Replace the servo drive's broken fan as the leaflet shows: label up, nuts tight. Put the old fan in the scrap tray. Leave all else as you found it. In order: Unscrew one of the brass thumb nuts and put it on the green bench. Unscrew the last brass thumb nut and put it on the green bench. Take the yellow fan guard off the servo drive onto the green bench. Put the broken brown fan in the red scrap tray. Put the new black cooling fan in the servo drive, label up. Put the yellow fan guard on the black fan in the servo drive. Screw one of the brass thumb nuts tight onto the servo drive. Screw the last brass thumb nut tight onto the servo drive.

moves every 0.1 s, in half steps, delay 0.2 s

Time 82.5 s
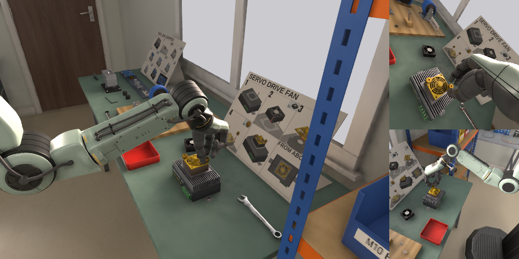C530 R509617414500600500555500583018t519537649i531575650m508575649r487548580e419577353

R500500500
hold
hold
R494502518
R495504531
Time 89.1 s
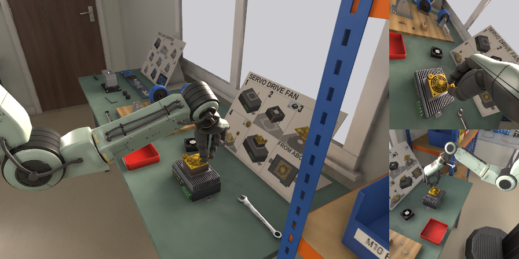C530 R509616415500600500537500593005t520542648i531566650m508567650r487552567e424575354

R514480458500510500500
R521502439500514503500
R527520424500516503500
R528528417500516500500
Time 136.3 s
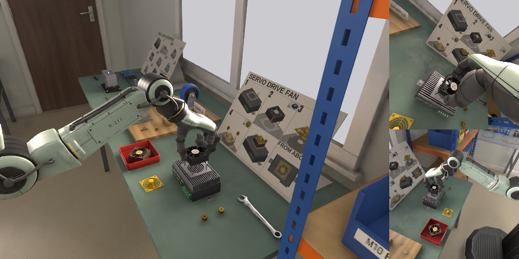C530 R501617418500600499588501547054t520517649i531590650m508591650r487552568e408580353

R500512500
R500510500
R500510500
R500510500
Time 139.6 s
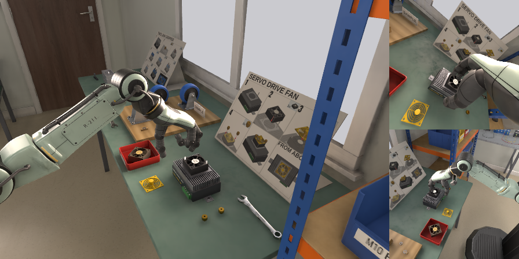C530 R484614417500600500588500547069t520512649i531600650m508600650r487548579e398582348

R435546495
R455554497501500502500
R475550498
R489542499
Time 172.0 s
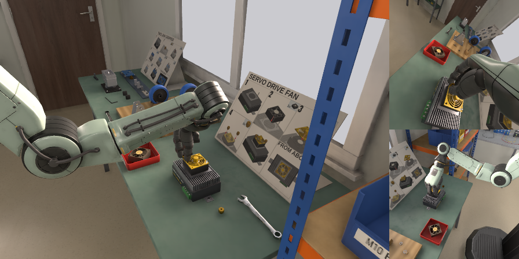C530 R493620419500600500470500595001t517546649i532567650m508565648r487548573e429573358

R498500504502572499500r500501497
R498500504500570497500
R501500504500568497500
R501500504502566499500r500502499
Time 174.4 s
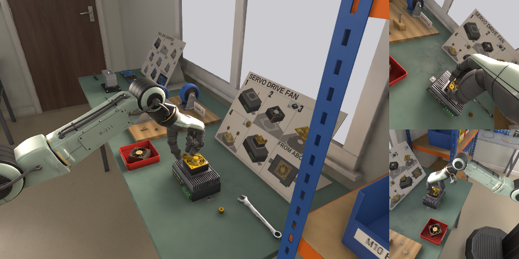C530 R492616420500600500576500565024t519535648i531578650m508577650r487549577e404581350

R543486446500488500500
R553508433500484500500
R557518429500484503500
R556520427498484501500
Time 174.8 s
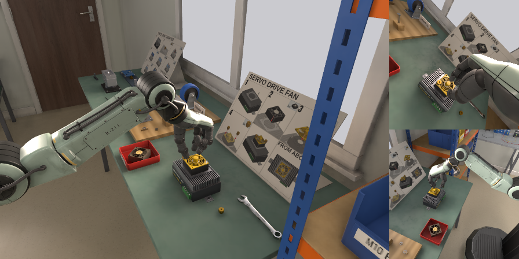C530 R501613409501600500569499572023t519535648i531577650m508577650r487548579e408581349

R556520427500484500500
R554524431500484500500
R550538438499486498500
R539556450499490498500
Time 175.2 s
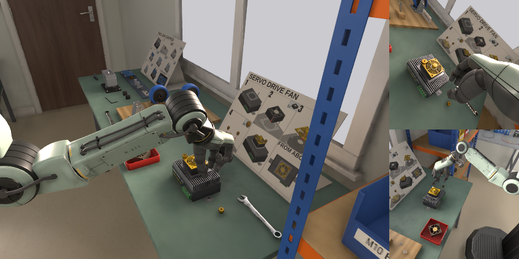C530 R513618393500600500560500580023t519535648i531577650m508577650r487548580e418578346

R523562469500494500500
R511560485
R503550497499500498500
R500540500
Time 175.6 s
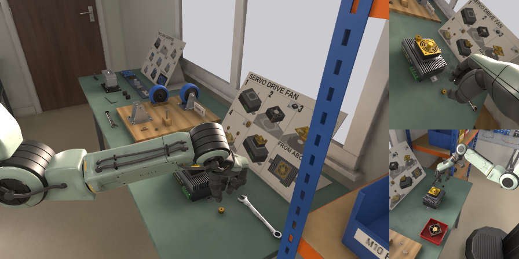C530 R519629386499600501555500584023t519535648i531577650m508577650r487548580e422577345

R497528500
R500516500
R500506500
hold
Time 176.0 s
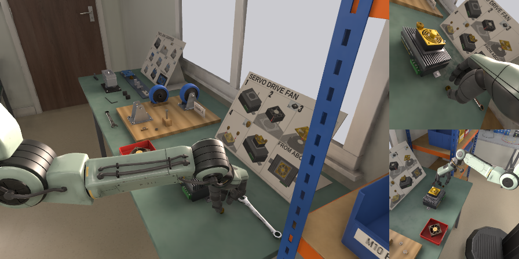C530 R519637385500600500555500583023t519535648i531577650m508577650r487548580e422577345

hold
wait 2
R497498500
hold
hold
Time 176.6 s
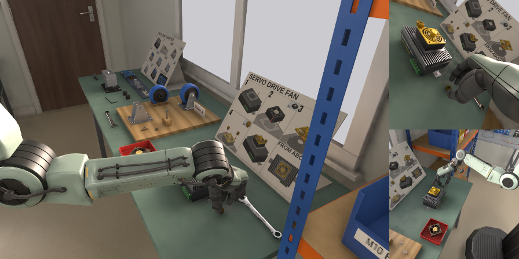C530 R519637385500600500555500583023t519535648i531577650m508577650r487548580e422577345

hold
R500508500
R500518500
R497520500
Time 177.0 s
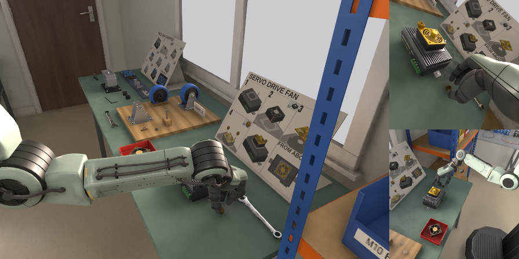C530 R519638385500600500555500583023t519535648i531577650m508577650r487548580e422577345

R497518500
R500512500
R500506500
R500502500500498500500
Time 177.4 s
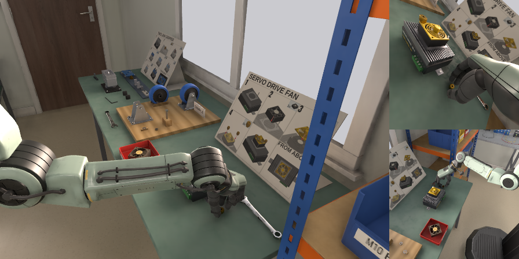C530 R519642385500600500555500583023t519535648i531577650m508577650r487548580e421577344

hold
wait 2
Rt500502500i500497500m500497500
Rt500503500i500496500m500495500
Ri500496500
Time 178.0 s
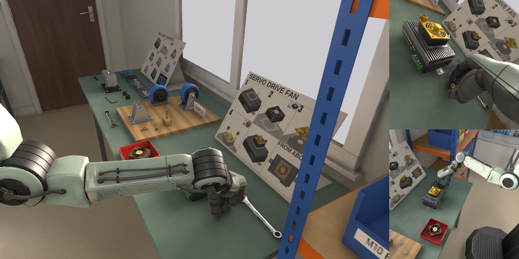C530 R519642385500600500554500584023t519535648i531577650m508577650r487548580e422577345

Rt500503500i500495500m500495500
Ri500495500m500495500
Rt500503500i500495500m500495500
Rt500503501i500495500m500495500
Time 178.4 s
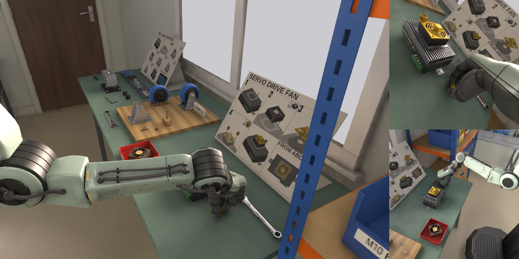C530 R519642385500600500554500584014t519538648i531572650m508571650r487548580e422577345

Ri500495500m500495500
Rt500499500i500495500m499500500
Rt500503499i500499499m500499499
Rt501508498i499499499m500497499r500500498
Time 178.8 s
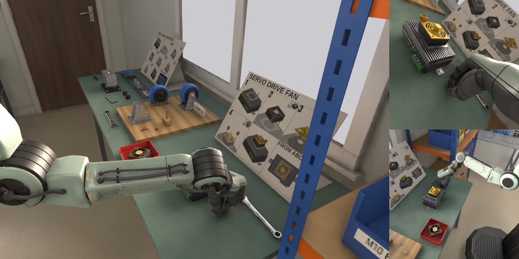C530 R519642385500600500554500584007t519539649i531566650m508566650r487548580e422577345

Rt501510497i499499498m500496498r500500496
Rt501508498i499497499
Ri499496499m499496498r500500496
Ri499495499r500500497
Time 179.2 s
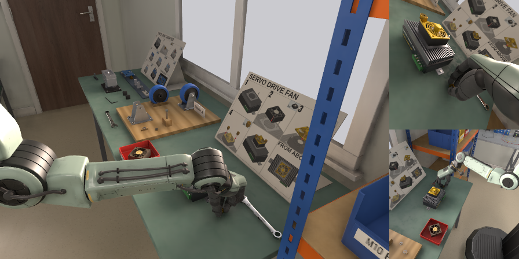C530 R519642385500600500554500584006t520542648i531567650m508566650r487548576e422577345

Rr500500497
Rr500501497
hold
Rr500501497
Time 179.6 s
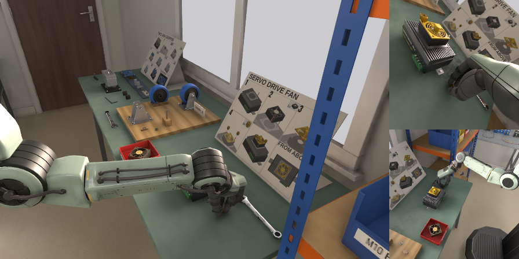C530 R519642385500600500554500584005t520541648i530567650m508566650r487548573e422577345

R500490500
R500474500r500501498
R500452500
R500432500r500502499
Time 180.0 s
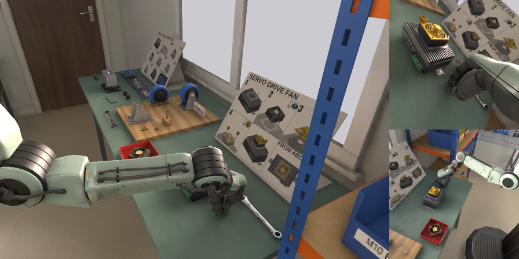C530 R519640385500600500554500584005t520541649i530567650m508566650r487550570e422577344

R497418508
R493412519t500509497m500496498r499501499
R486420542t500510497i499495498m500495498
R478440569
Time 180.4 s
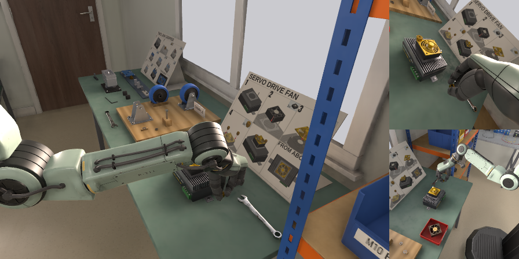C530 R518622387501600500555500584005t520542648i530567650m508566650r487552568e422577345

R473462585r500500499
R471474589
R473488579
R477500565
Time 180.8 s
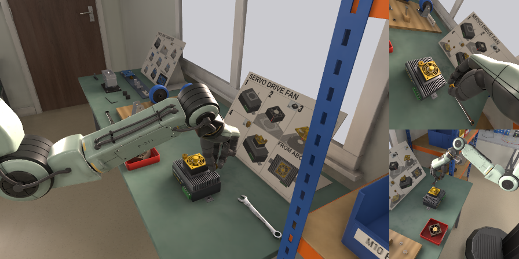C530 R513613402500600500555500584005t519542648i531566650m508566650r486552568e421577349

R484514546
R493526522
R497526505
R498516501
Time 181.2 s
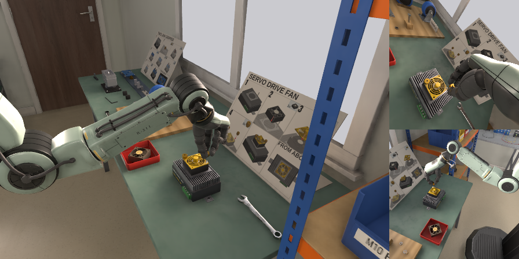C530 R509614414500600499555501584005t519542648i531566650m508566650r486552567e421577353

hold
hold
R500500500
hold
hold
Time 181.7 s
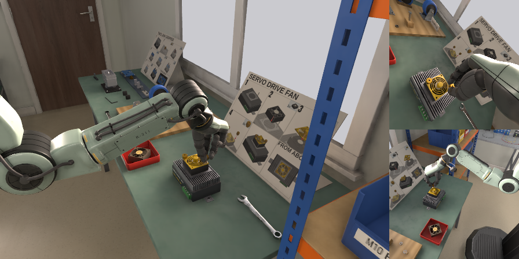C530 R509617415500600500554500584005t519542648i531566650m508566650r486552567e420577353

R500502500
R503504500
R501504502
R500504500
R500506500
R500506500
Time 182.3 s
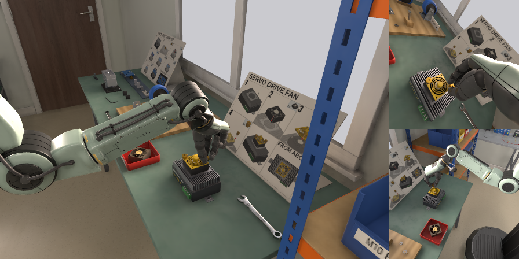C530 R509618415500600500554500584005t519542648i531566650m508566650r486552567e420577353

R500504500
hold
hold
Rt501505499i500498499m500497499
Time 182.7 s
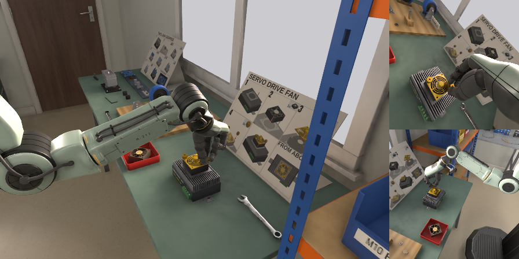C530 R509619415500600500554500584005t519542648i531566650m508566650r486552567e419577353

R500498500t500499500i500499500m500499500
Ri500501500m500501500
hold
Rt500499500i500501500m500501500
Ri500502500m500502500
Rt500495500i500506500m500506500r500500501
R503500500i500508500m500510500r500498506
R514504504t500497500i500506500m500507500r501497508
R521506509t501500500r501497508
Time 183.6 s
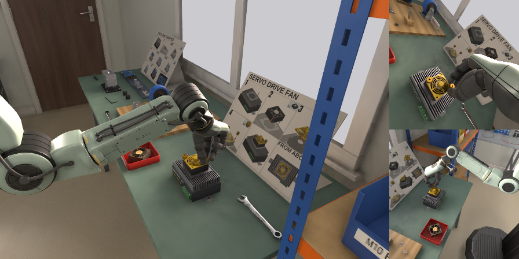C530 R509619415500600500554500584011t519539649i531570650m508569650r486552567e419577353

R494506518t500501500r500499506
R463502524t501503500r500500504
R447500506t502506499r500500503
R453500477t502506499
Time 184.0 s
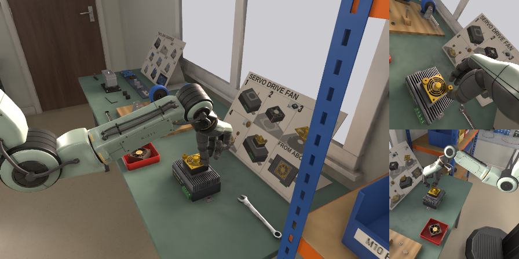C530 R511620417500600500555500584024t517532649i531576650m508576650r487548577e421577354

R507500457t500501500
R563500456m500499500
R565502486i500499500
R531502526m499494498
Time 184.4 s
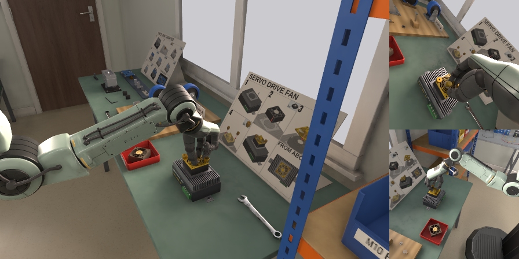C530 R504619414500600500554499584022t520538648i531576650m509583652r487548579e415579351

R487500543m500499499
R455498537
R443498507
R456500477t505505499
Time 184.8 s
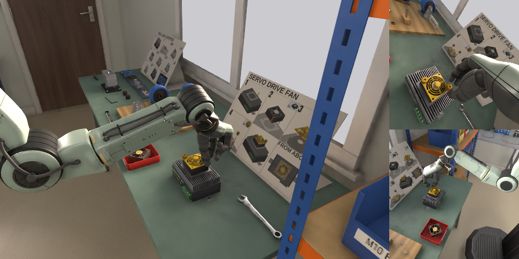C530 R511620416500600500554500584021t516534649i531575650m508574650r487548579e421577354

R511502458t501501500
R563500456
R562502486
R531502526m499495499
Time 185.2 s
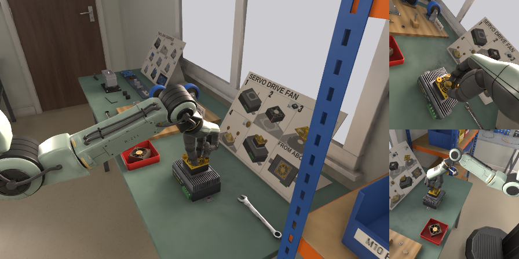C530 R506619413501600500554499584023t520537649i531575650m509583652r487548579e418578352

R487498543i499497499m500499500
R456496535
R443498507
R456500477t503505499
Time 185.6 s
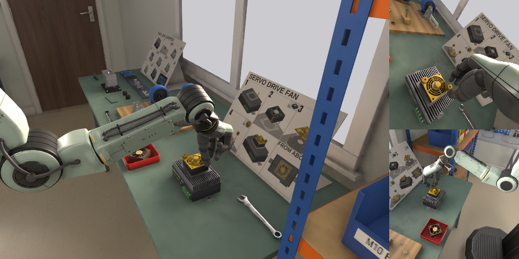C530 R511620416500600500554500584022t516534649i531575650m508575650r487548579e421577354

R513502457t501501499
R564502455
R562502486
R531500526m499495499
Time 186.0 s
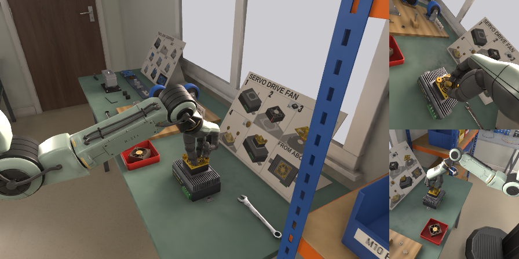C530 R506619413501600500554499584022t520537648i531575650m509583652r487548579e418578352

R489498542m500499500
R456498535
R443498507m500501500
R456500477t503505500
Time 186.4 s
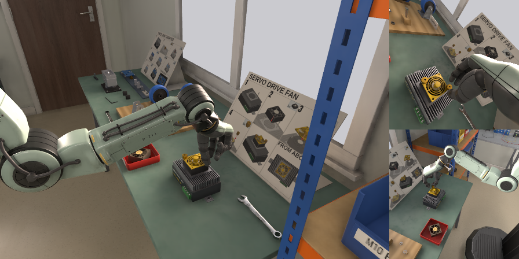C530 R511620416500600500554500584022t516534648i531575650m508575650r487548579e421576354

R510502457t501502500
R563500456
R563502487m499493498
R531502526t500499500m499495498
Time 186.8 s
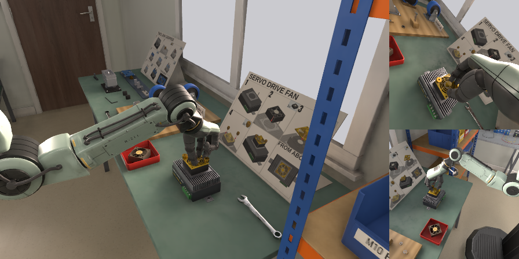C530 R506619413501600500554499584022t520537648i531575650m509583652r487548579e418578352

R489500542m500499500
R458498534
R443498507t503504500
R453500477t503505500
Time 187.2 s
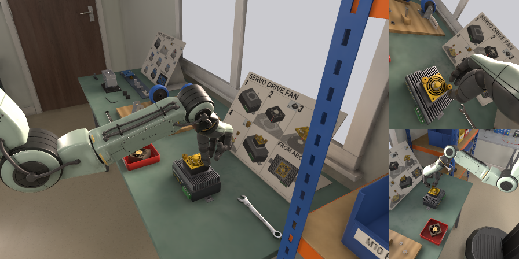C530 R510620417500600500554500584024t516532649i531575650m508575650r487548579e419577354

R510500457
R564500455
R565502486
R531502526m499495498
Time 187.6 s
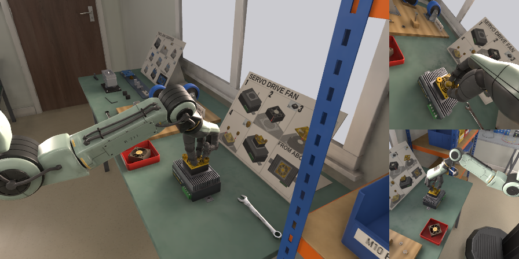C530 R504619414500600501554499584022t520537649i531576650m510582652r487548579e415579351

R489498542t500499500
R456498535m500500499
R444498509t504503499m500501500
R456500477t504505499
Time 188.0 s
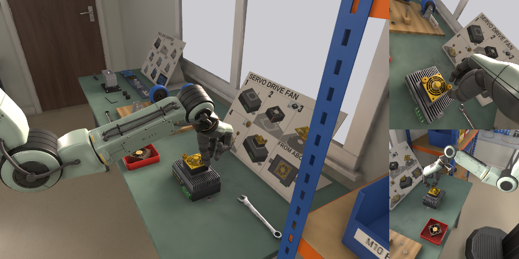C530 R511620416500600500554500584021t516534649i531575650m508575650r487548579e421577354

R512502455t501502499
R563500456
R563502487t499500500m499492498
R531502526
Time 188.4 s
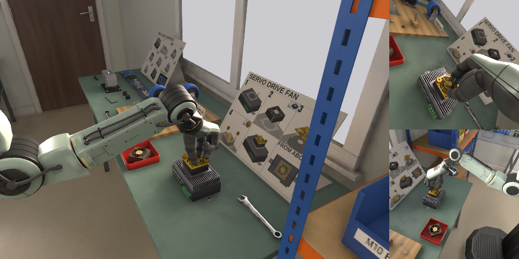C530 R504619414500600500554499584022t520537648i531575650m509582651r487548579e415579351

R486498542
R456496535m500500501
R444498509t504503500m500501500
R456500477t504505499
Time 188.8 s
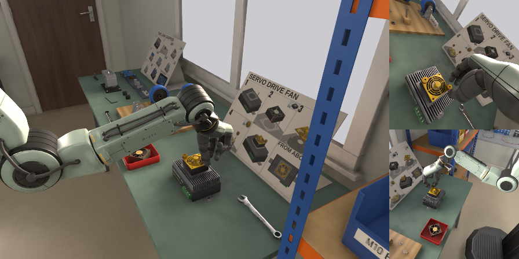C530 R510620417500600500555500584023t515533649i531575650m508575650r487548579e419577354

R510502457t501501500
R561502455
R548502482m499493498
R507500518m500494499
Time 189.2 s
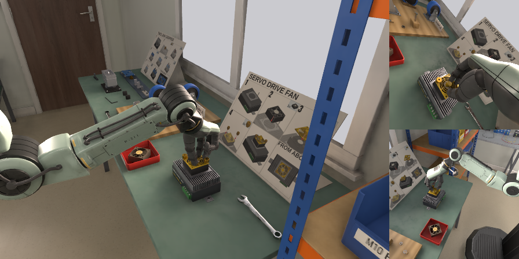C530 R504619414500600500554499584022t520538648i531575650m509582651r487548579e415579351

R490498522m500499500
hold
hold
hold
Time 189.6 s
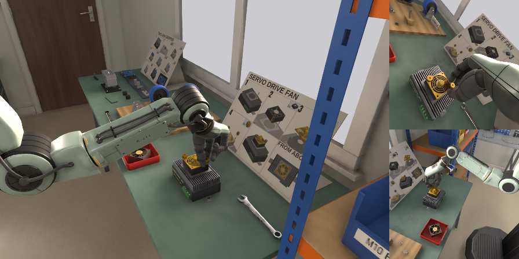C530 R509620414500600500554500584019t520537649i531575650m508575650r487548579e419577353

hold
hold
R514500504
R523500512
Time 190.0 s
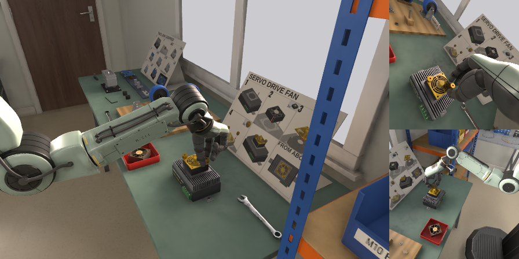C530 R509620414500600500554500584019t520537649i531575650m508575650r487548579e419577353

R500500521
R466500525
R446500505t502505499
R452500478t503506499
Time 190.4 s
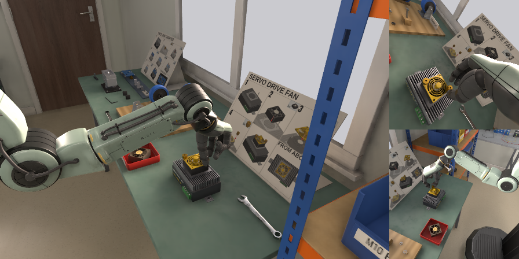C530 R511620417500600500555500584023t517532649i531575650m508575650r487548579e421576354

R507500459t501502500
R563502456t501500500
R565504486t500499500m499493498
R531502526i499498500
